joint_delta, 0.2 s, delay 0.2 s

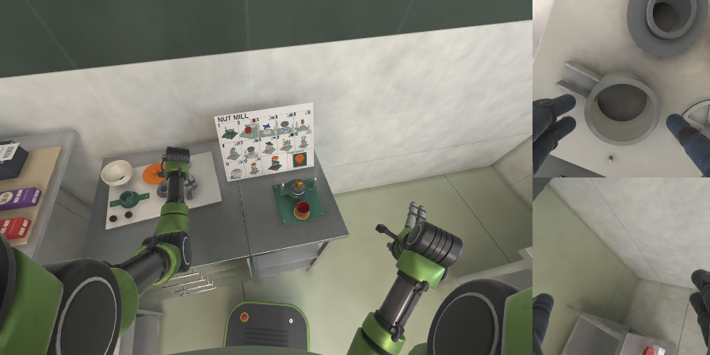R joints 29 -21 141 0 -108 0, 388 -391 247, 69 -38 -62, 55 -30 78, 126, tips 0 -75 146, 12 74 147, -12 74 147. L joints 14 20 69 -22 -55 -143, 626 391 61, 0 0 -100, 73 69 0, 86, tips 0 52 146, 12 -51 147, -12 -51 147. Torso joints 825. Base. Camera 103 5 918, 54 4 -84, 7 -100 0

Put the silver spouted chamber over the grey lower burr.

Rt500500500i500500500m500500500 L500503470492526513501t500500500i500500500m500500500 B500500500
